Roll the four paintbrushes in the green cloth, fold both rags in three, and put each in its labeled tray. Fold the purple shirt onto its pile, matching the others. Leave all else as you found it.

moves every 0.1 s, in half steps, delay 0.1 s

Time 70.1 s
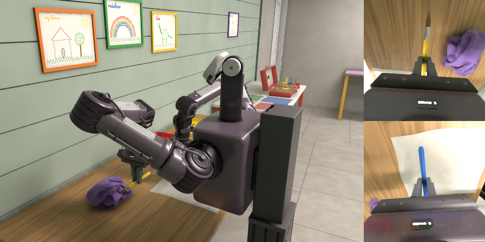C518 R500655560500600500586500450012e561560595 L457644504500600500413500550012e443553434

hold
L500498496
hold
hold
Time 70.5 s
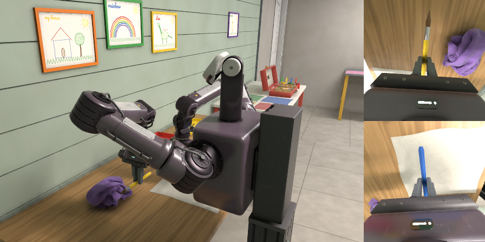C518 R500655560500600500586500450012e561560595 L458644504500600500413500550012e443553434

L500500498
L498500498
hold
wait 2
B500499500
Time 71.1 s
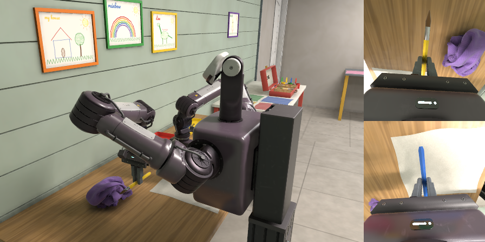C518 R500655560500600500586500450012e561560595 L457645504500600500413500550012e442553434

B499495500
B499490500
B499485500
B498480500
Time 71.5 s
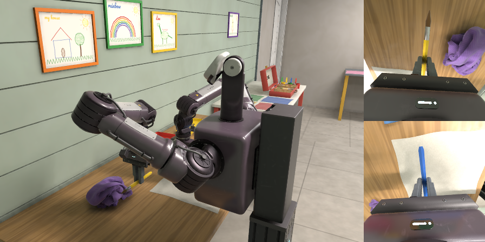C518 R502654562500600500586500450012e562560597 L459645506500600500413500550012e444553436

B497474500
B497470500
B497465500
B496461500
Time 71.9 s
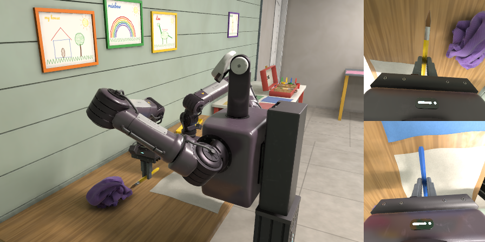C518 R509654572500600500586500450012e568560606 L466645516500600500413500550012e450553444

B496457501
B495453500
B495449500
B494446500
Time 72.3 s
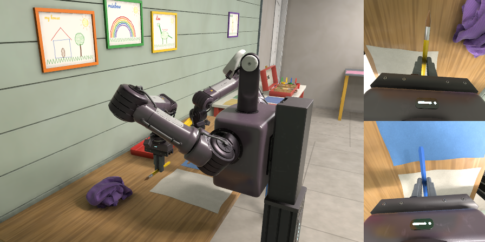C518 R521655588500600500586500450012e580560621 L478645532500600500413500550012e462553459

L502498500 B494443500
B494440500
B494438501
B494436501
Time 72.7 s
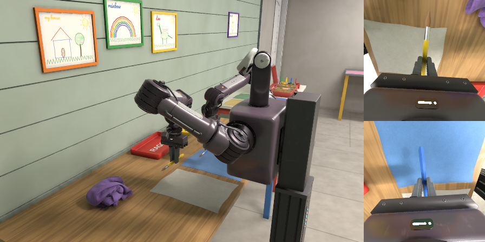C518 R536654608500600500587500450012e595560641 L493644552500600500413500549012e477553480

B493434500
B493433500
B493433500
B493432500
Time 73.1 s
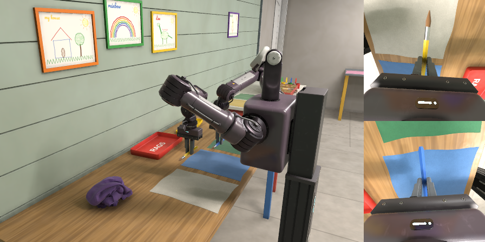C518 R554655632500600500587500450012e612560664 L511644576500600500413500549012e494553503

B493432500
B494433501
B494433501
B494434500
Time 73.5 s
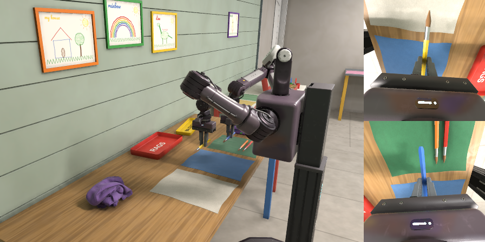C518 R572655656500600500587500450012e630560688 L529644600500600500413500549012e513553527

B493436500
B493438500
B494441500
B495443500
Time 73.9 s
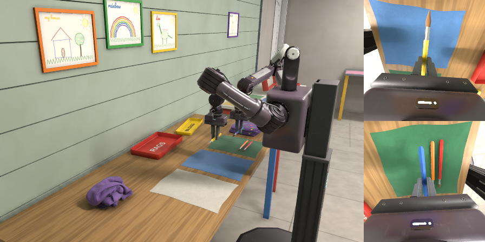C518 R589655679500600500587500450012e647560711 L546644622500600500413500549012e530553549

B495446501
B495450501
B495453500
B495457500
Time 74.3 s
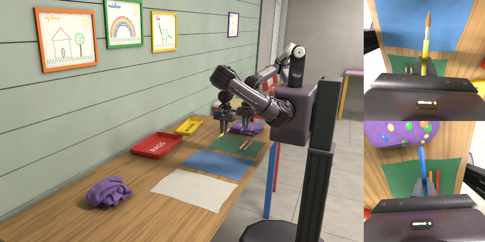C518 R602655697500600499587500450012e661560730 L560645641500600500413500549012e544553569

B496461500
B497466500
B497470500
B497475500
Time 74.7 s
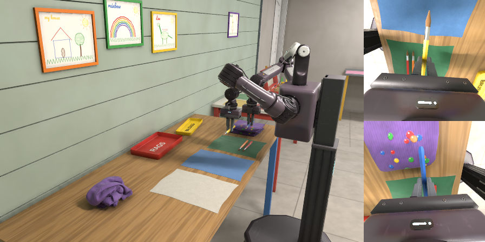C518 R613655711500600500587500450012e672560745 L570644654500600500413500549012e555553583

B498480500
B499485500
B499490500
hold
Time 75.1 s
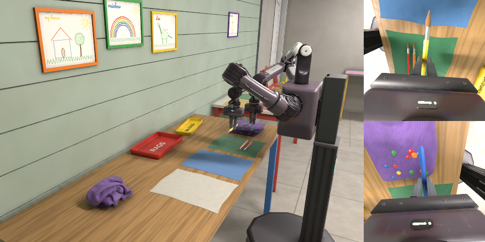C518 R618655717500600500587500450012e677560752 L575644661500600500413500549012e560553590

hold
hold
hold
hold
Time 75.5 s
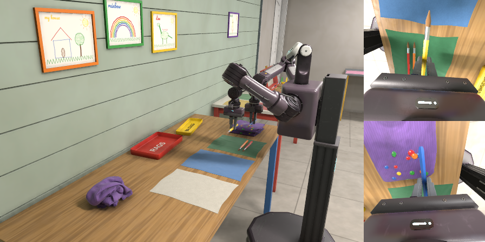C518 R618654717500600500587500450012e678560753 L575645661500600500413500549012e561553591

R506498508 L514512513
R509498516 L527524527
R511500524 L538536543
R515500529 L544544550
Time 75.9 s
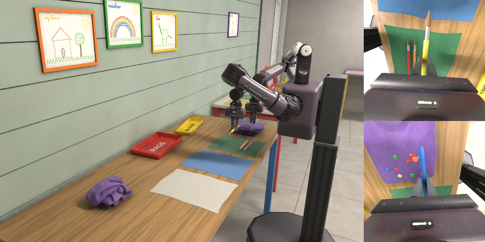C518 R619654720500600500587500450012e680561753 L579648665500600500413500549012e561554596

R517498531 L546550550502502500500
R515498529 L544552546e511524574
R515498525 L531558533
R513498522 L519560519
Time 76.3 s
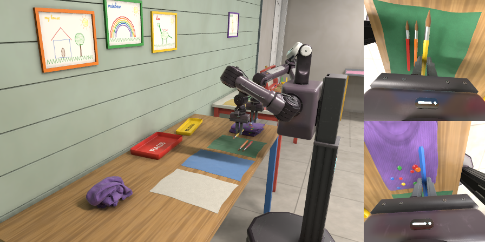C518 R622655727500600499587500450012e687564755 L588660677500600500413500550012e561559612

R509498518 L508552506
R506498512 L502540500
R504498506 L500522496
hold
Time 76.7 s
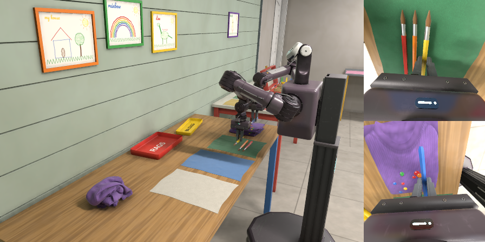C518 R624655731500600499587500450012e691567755 L590671678500600500413500550012e561566619

hold
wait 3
R500498496
R498498494
hold
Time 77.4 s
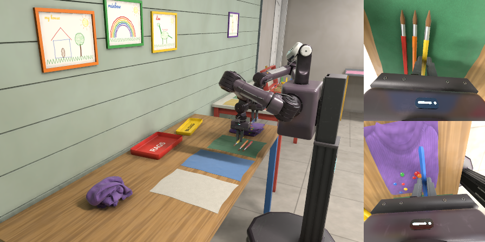C518 R624655731500600500587500450012e691567755 L590671678500600500413500550012e561566619

hold
hold
L502504498
L502508498
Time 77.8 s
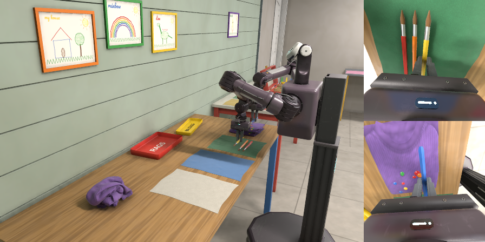C518 R623655731500600500587500450012e690566755 L590671678500600500413500550012e561566619

L502512496
L502514496
L506516494
L510514492
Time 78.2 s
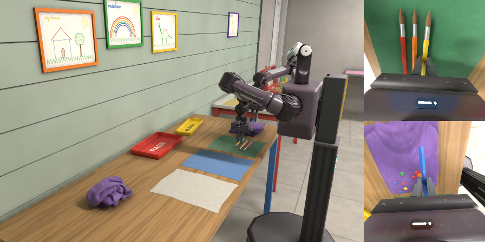C518 R623655731500600500587500450012e690566755 L590674678500600500413500550012e560568620

L512508492
L512502492
L510498492
L508498494
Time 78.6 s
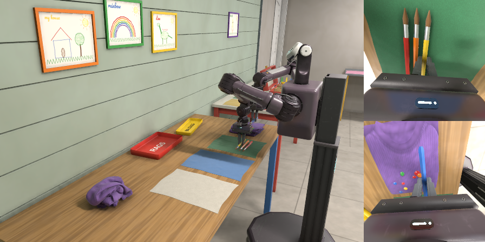C518 R623655731500600500587500450012e690566755 L592676677500600500413500550012e560569620

hold
L502500496
hold
hold
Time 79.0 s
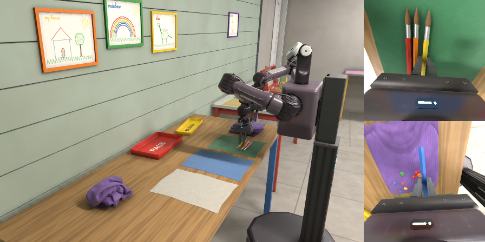C518 R623655731500600500587500450012e690566755 L593676676500600500413500550012e560570620

hold
L502498498500500500510
L502498498500500500507
hold
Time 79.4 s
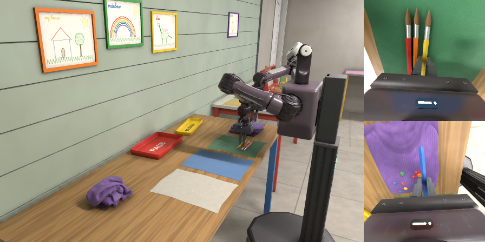C518 R623655731500600500587500450012e690566755 L593676676500600500413500550012e560570620

hold
hold
hold
hold
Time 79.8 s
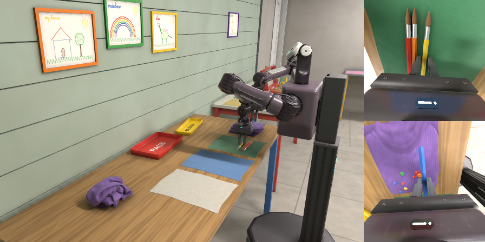C518 R623655731500600500587500450012e690566755 L593676676500600500413500550019e560570620

hold
hold
hold
hold
